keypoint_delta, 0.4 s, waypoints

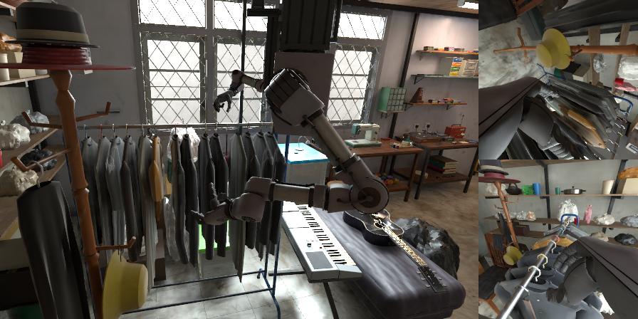R -86 269 1663, 6 80 -60, -97 -8 -22, 38, tips 15 21 124, 23 73 125, 5 73 125, -11 40 66, -27 37 59. L -111 459 873, -50 -15 85, 49 -86 13, 96, tips 15 12 123, 26 -105 124, 5 -106 125, -16 -106 122, -40 -102 103. Base. Camera 1702, 1 33 94, 100 -3 0

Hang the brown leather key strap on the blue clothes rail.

R497483506505502505496502502t500498500i500501500m500501500r500500500l500500500 L500500500i500500500m500500500 B500500500
